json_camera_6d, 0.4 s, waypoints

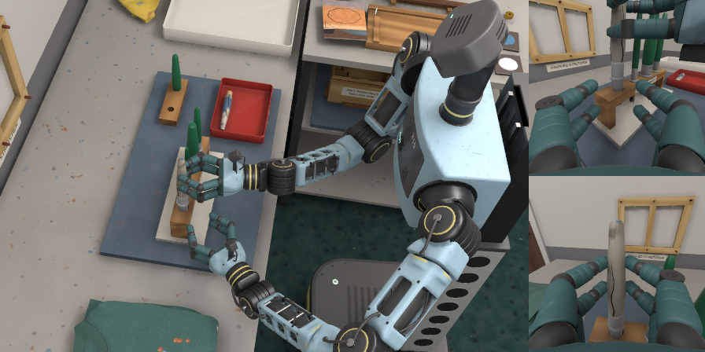R -181 1 1521, -100 -1 -8, -4 -82 58, 15, tips 19 -16 130, 19 15 130, -19 17 131, -19 -19 130. L -142 119 1559, -59 -68 44, 80 -45 40, 44, tips 19 30 131, 19 -30 131, -19 -30 131, -19 30 131. Base. Camera 1469, 7 -58 -81
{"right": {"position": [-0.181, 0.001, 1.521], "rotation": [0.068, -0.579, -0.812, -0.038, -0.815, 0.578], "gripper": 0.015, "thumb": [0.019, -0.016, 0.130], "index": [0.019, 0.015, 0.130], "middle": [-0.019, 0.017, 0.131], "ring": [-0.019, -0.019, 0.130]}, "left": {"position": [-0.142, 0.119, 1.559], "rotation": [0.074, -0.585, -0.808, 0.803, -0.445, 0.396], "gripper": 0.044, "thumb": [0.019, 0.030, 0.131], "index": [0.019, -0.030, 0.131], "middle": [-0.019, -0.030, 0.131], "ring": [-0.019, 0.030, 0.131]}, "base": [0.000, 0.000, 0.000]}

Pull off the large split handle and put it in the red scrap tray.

{"right": {"position": [-0.180, -0.003, 1.515], "rotation": [0.074, -0.581, -0.811, -0.037, -0.814, 0.579], "gripper": 0.000, "thumb": [0.019, 0.001, 0.123], "index": [0.019, -0.009, 0.118], "middle": [-0.019, -0.009, 0.118], "ring": [-0.019, 0.006, 0.120]}, "left": {"position": [-0.143, 0.119, 1.559], "rotation": [0.073, -0.585, -0.808, 0.803, -0.445, 0.396], "gripper": 0.044, "thumb": [0.019, 0.030, 0.130], "index": [0.019, -0.030, 0.131], "middle": [-0.019, -0.030, 0.131], "ring": [-0.019, 0.030, 0.131]}, "base": [0.000, 0.000, 0.000]}
